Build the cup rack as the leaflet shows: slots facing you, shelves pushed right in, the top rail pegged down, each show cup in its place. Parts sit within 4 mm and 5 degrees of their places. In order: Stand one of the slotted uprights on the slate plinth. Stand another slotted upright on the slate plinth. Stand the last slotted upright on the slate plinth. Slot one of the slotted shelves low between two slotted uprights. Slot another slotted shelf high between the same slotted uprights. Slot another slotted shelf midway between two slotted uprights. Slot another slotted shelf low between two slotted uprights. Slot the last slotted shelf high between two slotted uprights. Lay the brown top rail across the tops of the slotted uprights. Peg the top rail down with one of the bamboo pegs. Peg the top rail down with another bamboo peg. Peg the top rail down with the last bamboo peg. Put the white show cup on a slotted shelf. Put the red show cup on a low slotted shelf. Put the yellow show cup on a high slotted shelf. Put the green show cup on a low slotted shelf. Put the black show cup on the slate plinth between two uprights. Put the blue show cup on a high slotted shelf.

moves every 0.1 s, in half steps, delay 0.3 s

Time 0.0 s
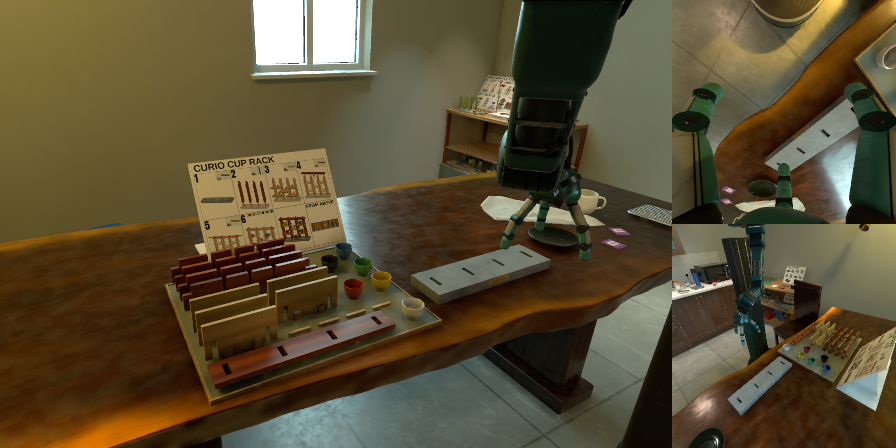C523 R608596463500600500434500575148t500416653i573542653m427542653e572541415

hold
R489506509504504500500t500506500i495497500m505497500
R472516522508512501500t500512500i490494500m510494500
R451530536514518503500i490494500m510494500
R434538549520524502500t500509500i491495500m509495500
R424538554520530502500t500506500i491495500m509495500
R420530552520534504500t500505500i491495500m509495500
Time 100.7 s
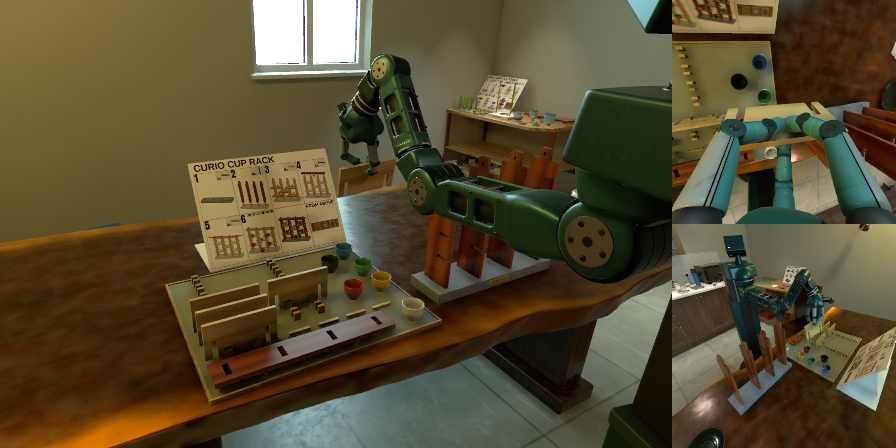C523 R522570517515592536599488489002t500494647i506504648m487508651e551563455

R584450554518500503500
R588454548518500503500
R594456543518500503500
R597460539518500503500
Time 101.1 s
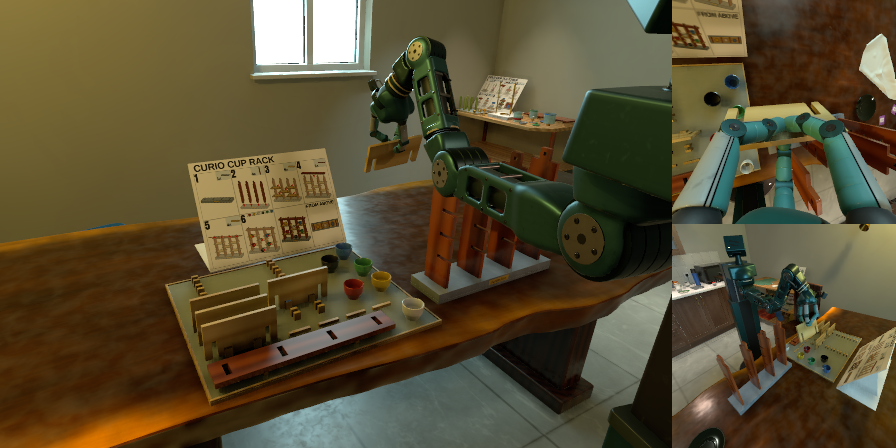C523 R540559529513587547599492488002t500494647i506504648m487508651e564556459

R599462537518500503500
R599464537520502502500
R601466533520502500500
R602470526518502501500
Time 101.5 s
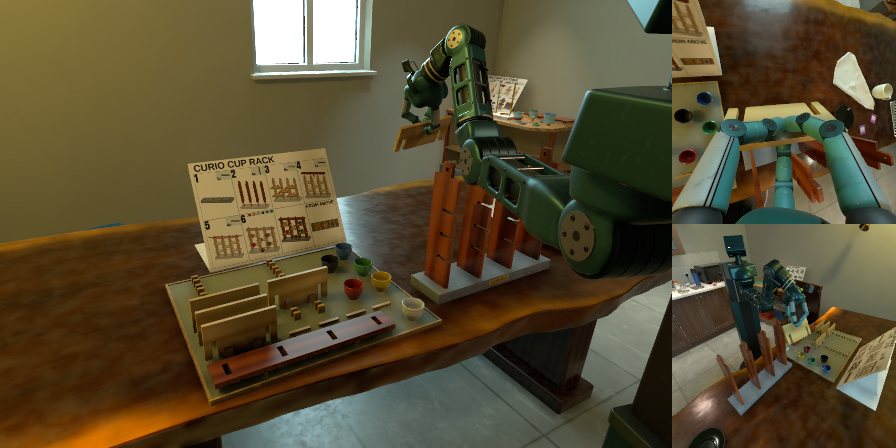C523 R560550539511581558599495488002t500494647i506504648m487508651e578553462

R606476518518502501500
R609480514518502501500
R611482512518502501500
R611484510518504501500
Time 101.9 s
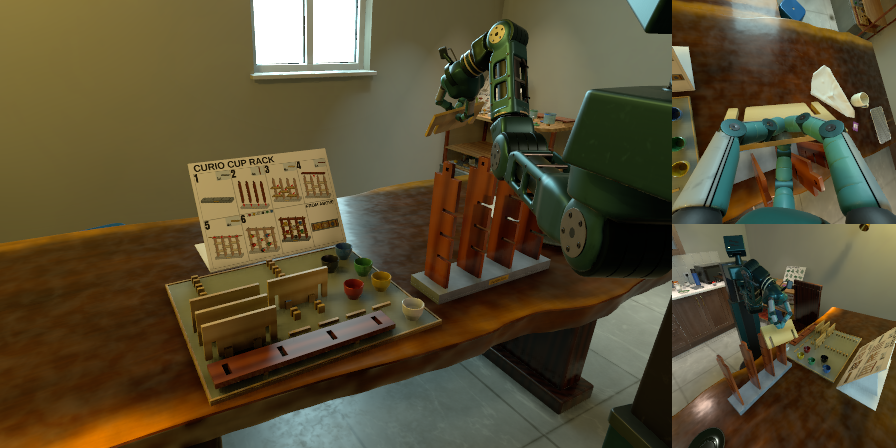C523 R582543546511572569599498486002t500494647i506504648m487508651e593552462

R611488506518504501500
R610494498516504501500
R612500490516504503500
R611506484516502503500
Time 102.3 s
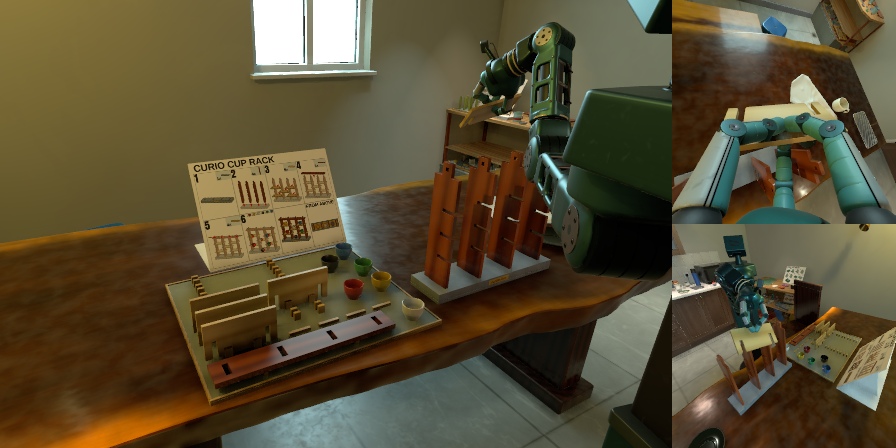C523 R606539548512562577599501484002t500494647i506504648m487508651e608554459

R611512482516502501500
R609516480514504501500
R606520476514504501500
R600532468514502503500
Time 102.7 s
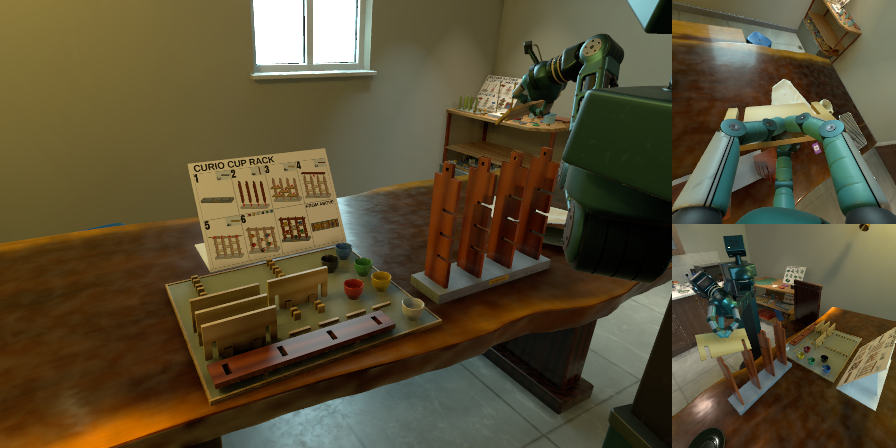C523 R630539546513553584598504482002t500494647i506504648m487508651e623559453

R595544461514502505500
R591552457514502505500
R587556455514500505500
R577566452513498507500
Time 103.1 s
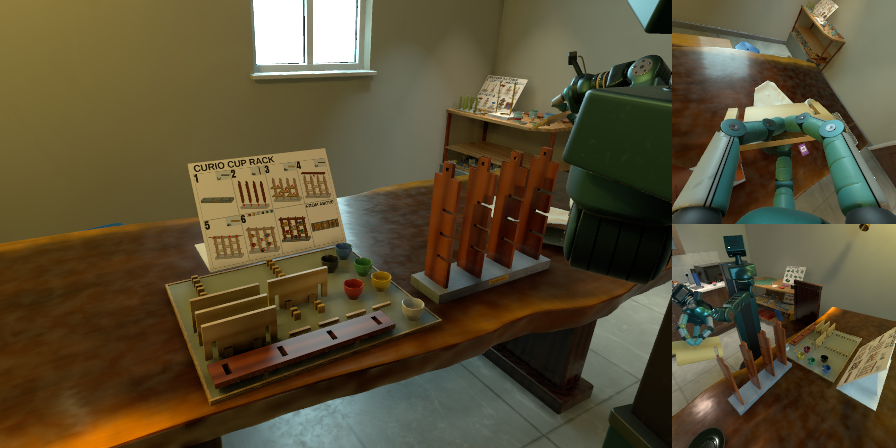C523 R653545540514544589598508481002t500494647i506504648m487508651e635567444

R562576449513498507500
R538588449513494509500
R520598450513492511500
R510602451511490513500
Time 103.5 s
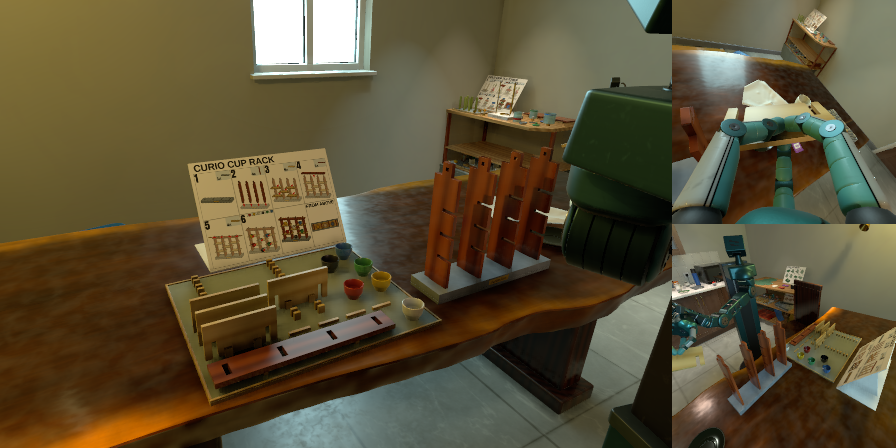C523 R670558530512535593597515482002t500494647i506504648m487508651e643580433

R502600452511490513500
R482596453511488513500
R461592457511486513500
R443586460511486515500
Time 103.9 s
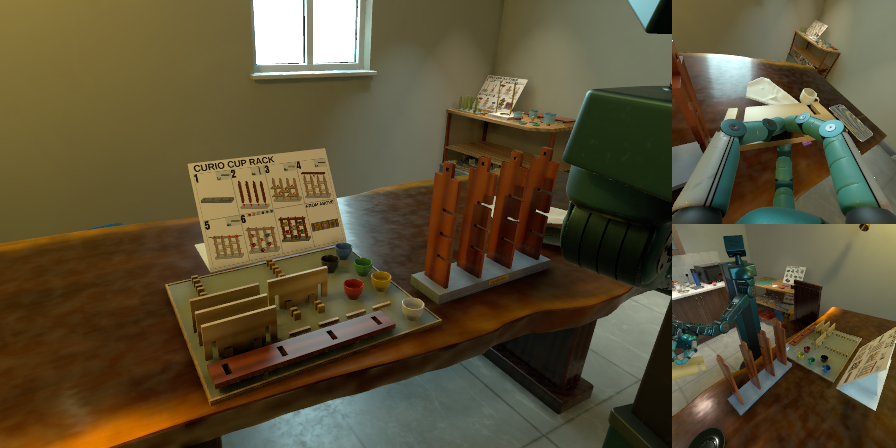C523 R675578520503527596596524490002t500494647i506504648m487508651e643596423

R431582463511484515500
R427578465511484513500
R425578466511482513500
R427578467509482515500
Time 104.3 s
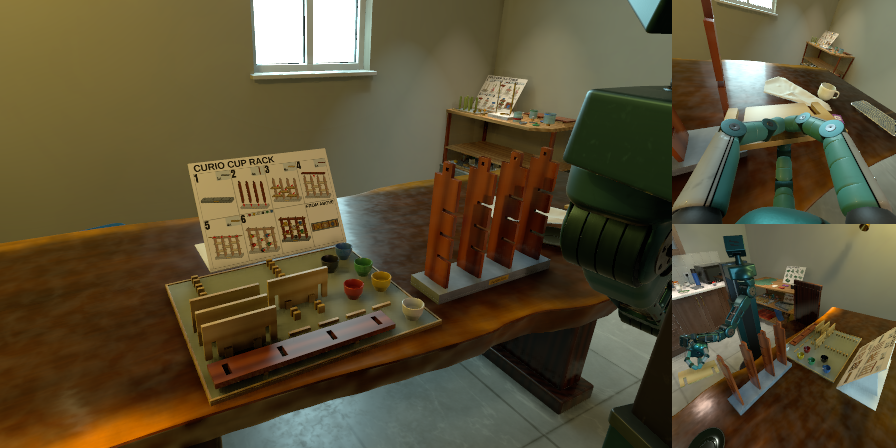C523 R665597510492518598594535502002t500494647i506504648m487508651e635612414

R431574469509484515500
R440560480507488512500
R451542494505490508500
R465524513502494504500
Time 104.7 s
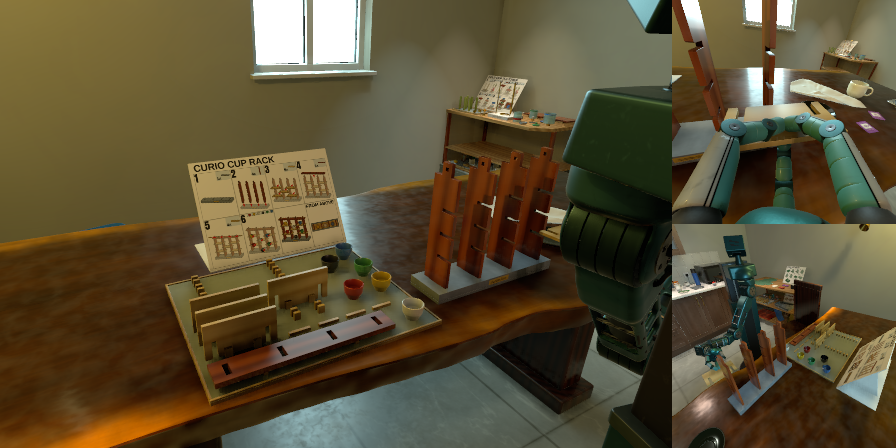C523 R649614503478509597588544516002t500494647i506504648m487508651e625623408

R478510526
R490500521
R496498506500498500500
hold
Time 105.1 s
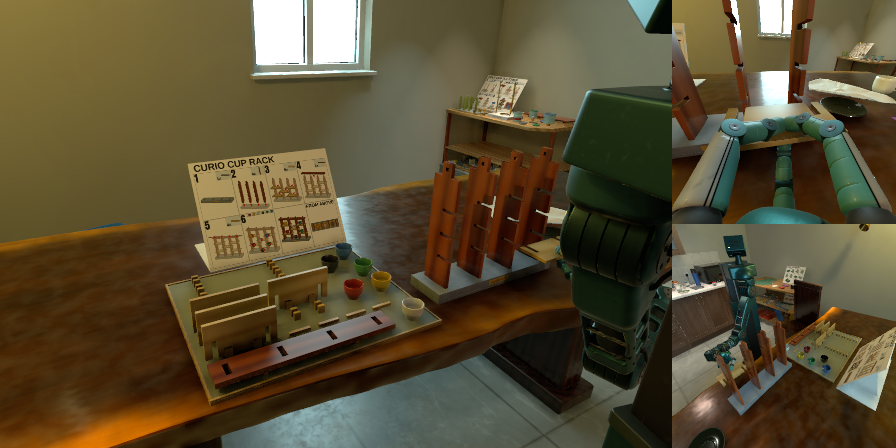C523 R639622503473504596585548522002t500494647i506504648m487508651e621624408

hold
R500500500
hold
hold
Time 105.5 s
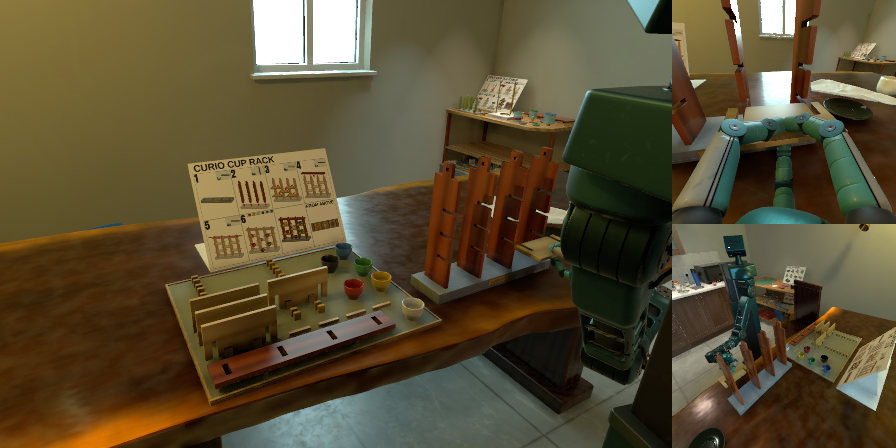C523 R639622505472504596585548523002t500494647i506504648m487508651e621624409

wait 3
R498500504
R497500508
R495500510500502500500
R495500510
R493500511498500500500
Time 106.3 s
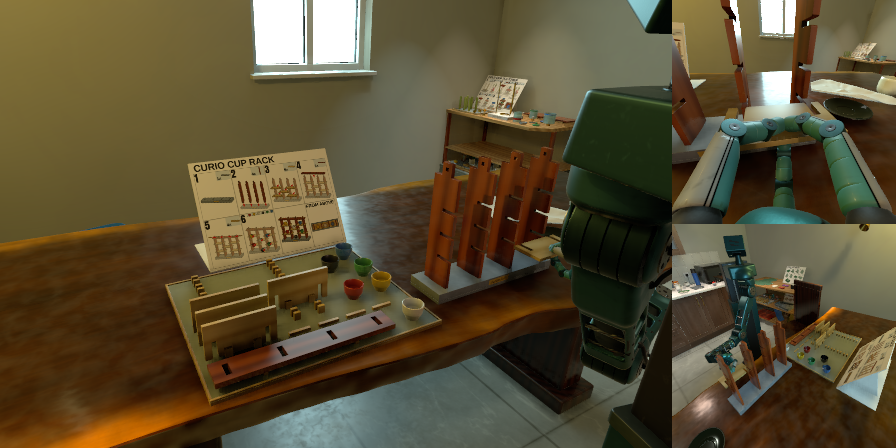C523 R638622506472504596585548523002t500494647i506504648m487508651e621624410

R495500510
R495500508
R495498508
R495498508
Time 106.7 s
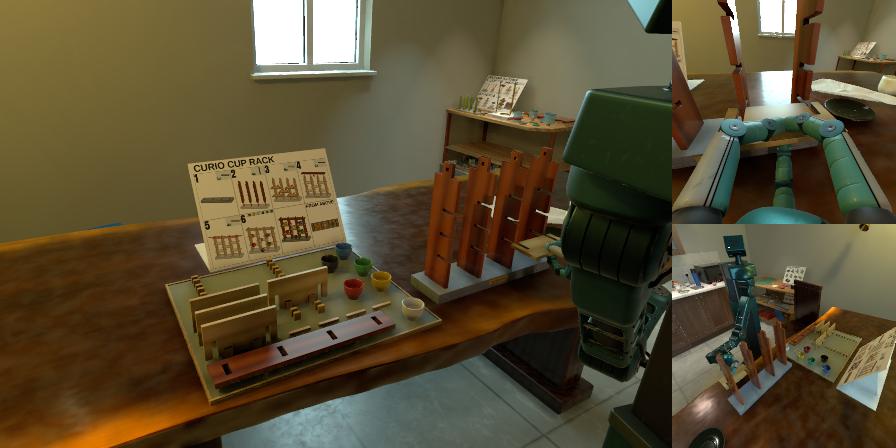C523 R637622508472505596585548522002t500494647i506504648m487508651e621623411

R495500510
R495500510
R495500510
R495500508
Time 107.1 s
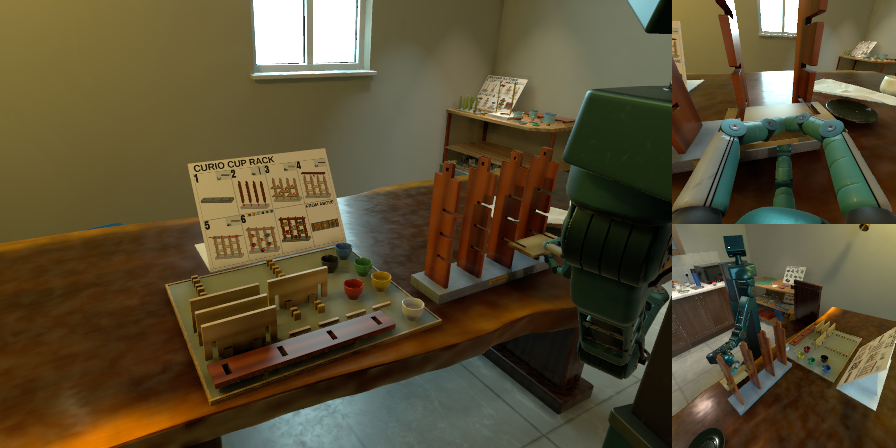C523 R636622510472505596585548522002t500494647i506504648m487508651e621623412

R495500508
R495500508
R493500511
R493498511
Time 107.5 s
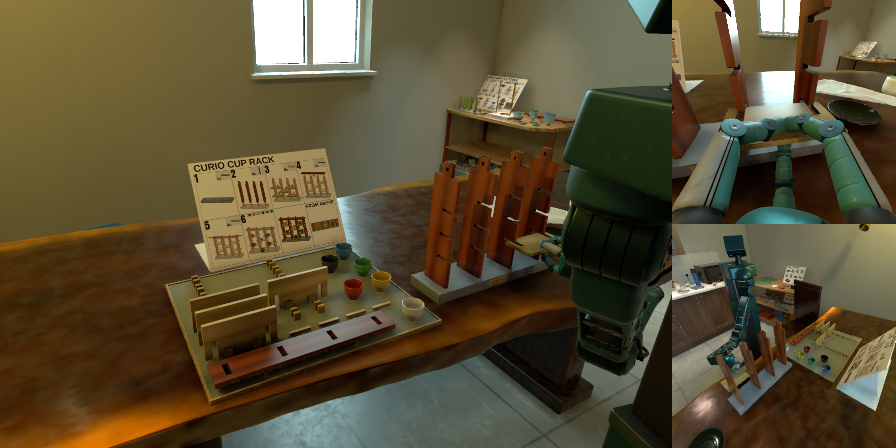C523 R635622512472505596585548522002t500494647i506504648m487508651e620622413

R495498510
R495500508
R495500508
R495500510
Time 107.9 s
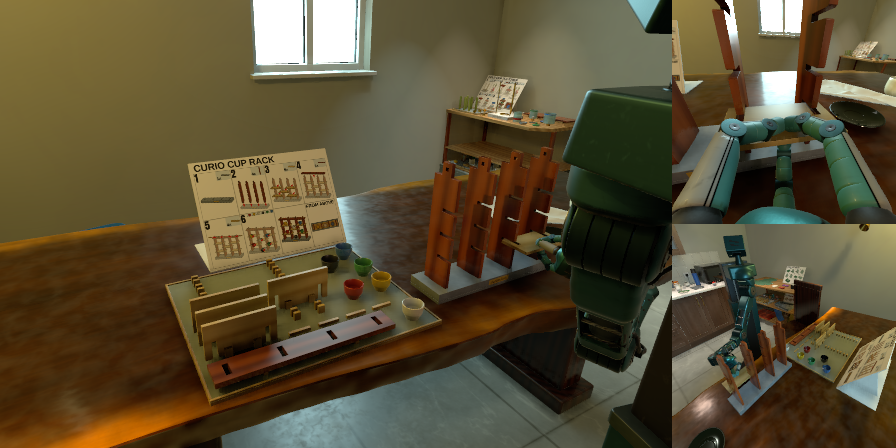C523 R634622514472505596585548522002t500494647i506504648m487508651e620622414

R495498510
R495500508
R495500508
R495500510
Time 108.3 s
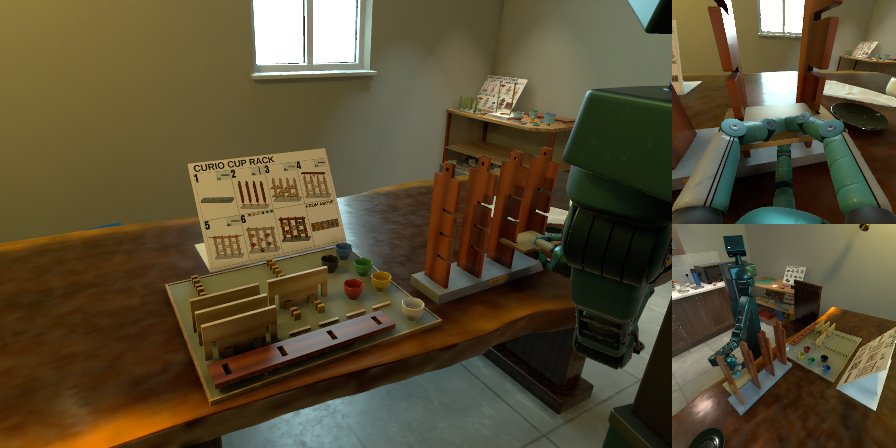C523 R632622517472505596585548522002t500494647i506504648m487508651e620621416

R495500510
R495500508
R495500508
R495500510
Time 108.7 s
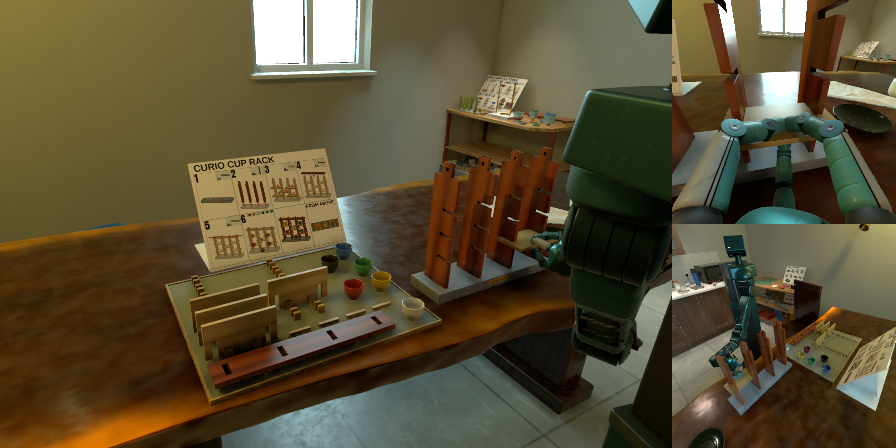C523 R631622519472505596585548522002t500494647i506504648m487508651e620620417

R493500511
R493500511
R495500510
R495500510
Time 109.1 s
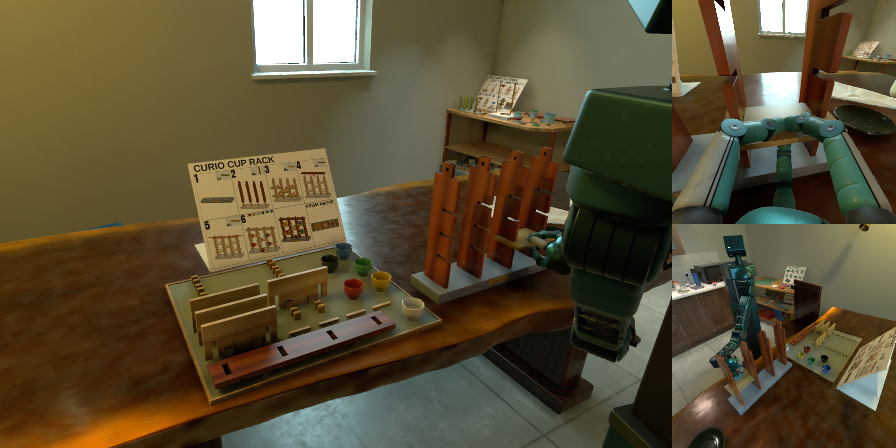C523 R630622521472505596585548522002t500494647i506504648m487508651e620620419

R495500508
R495500508
R495500510
R495500510
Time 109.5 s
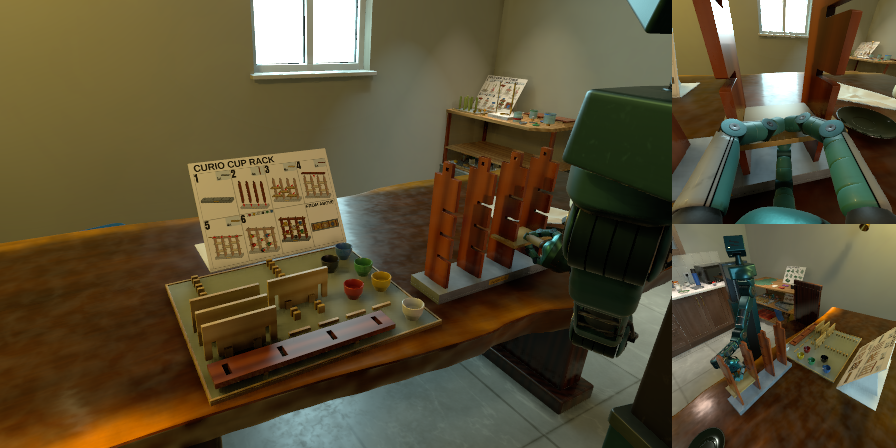C523 R629622523472505596585548522002t500494647i506504648m487508651e619619420

R495500510
R495500510
R495500510
hold
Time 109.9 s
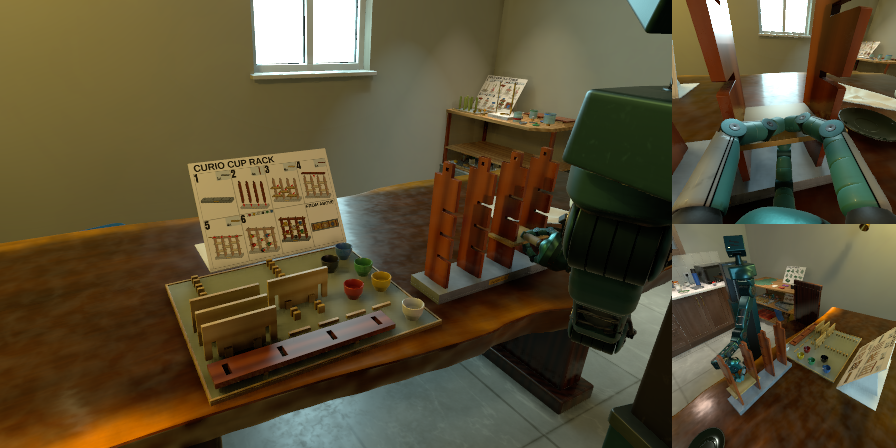C523 R628622525472505596585548522002t500494647i506504648m487508651e619618421

R498500502
hold
hold
hold
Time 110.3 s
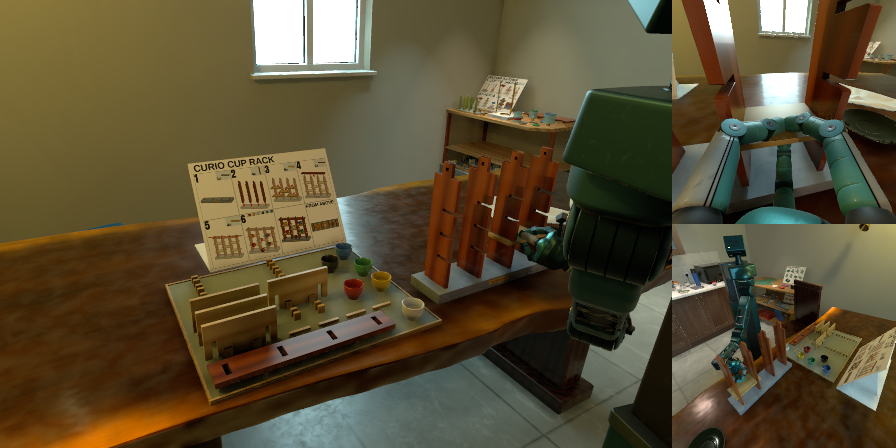C523 R627622526472505596585548522002t500494647i506504648m487508651e619617422

Rt500515489i476486479m532482473
Rt500503497i489494491m519489487
Rt500488503i507504501m500500498
Rt500481505i516509504m491505501
Rt500480506i518510506m490506502
Rt500484504i516509505m490506502
Rt500490502i506503502m496502501
Ri500500499
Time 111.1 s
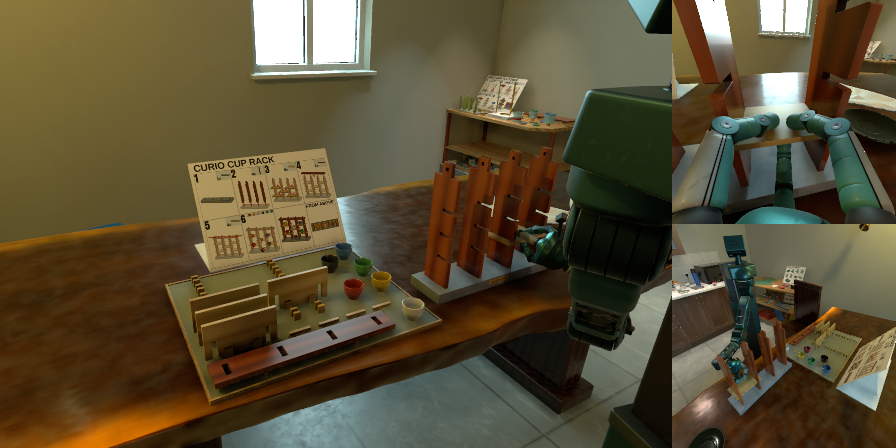C523 R627622526472505596585548522026t500478652i518510651m481511652e619617422

R501498490i498499499m501499500
R512500471t500498501
R523500454
R532496447t500505499
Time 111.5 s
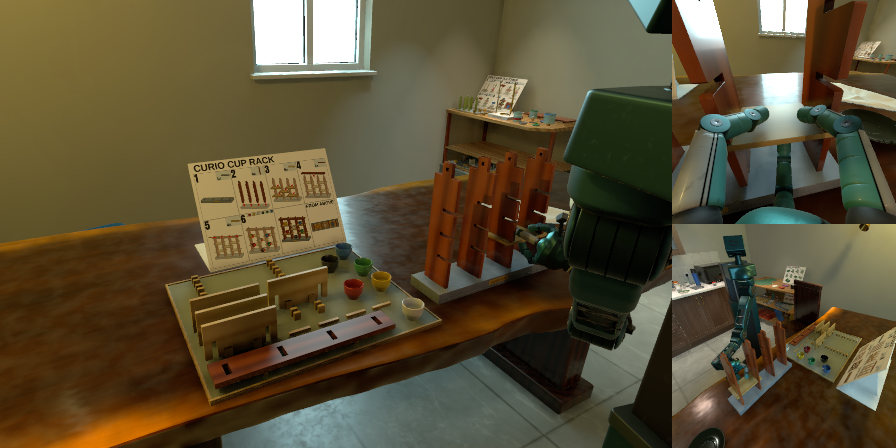C523 R628622526472505596585548522039t500469653i523513652m477513653e619617422

R539480455496500496500t500507499i497498500m503498500
R544452475487500491500t500507497i496498498m505497498
R548426492481498487500t500514494i484491493m517490492
R549410506477498486500t500502500i499500500m501499500
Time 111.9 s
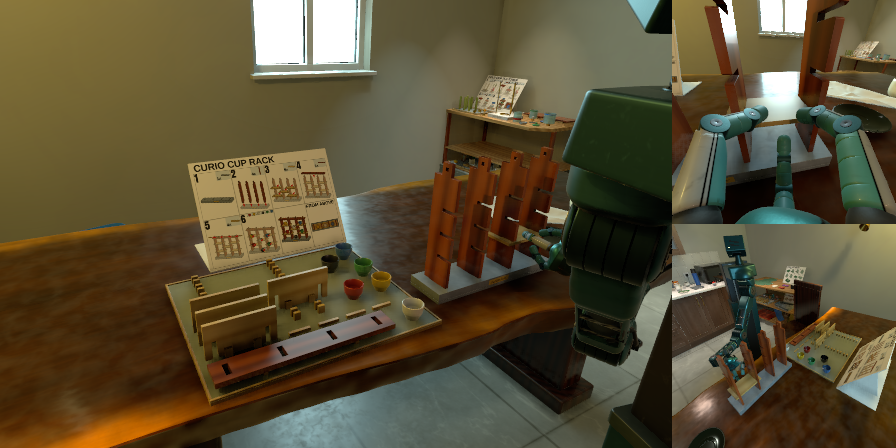C523 R634620516472507596586547521036t500472653i522513652m478513653e621621415

R547402513475500484500t500508498i490494496m510494496
R535394513475500482500t500495503i507504504m492504504
R521390512477502482500t500498502
R509388511477504484500
